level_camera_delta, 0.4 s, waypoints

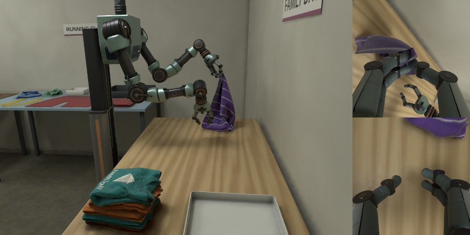R 142 462 1488, 12 89 43, 99 -9 -9, 34, tips 0 -26 146, 12 25 147, -12 25 147. L 272 231 1729, 53 76 -37, 38 -61 -70, 0, tips 0 3 141, 12 -7 144, -12 -7 144. Base. Camera 565, -1 28 96, 100 3 0

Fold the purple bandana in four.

R500500499500500500501t500499500i500500500m500500500 L506463519487474498500t500486492i500513494m500514493 B500500500
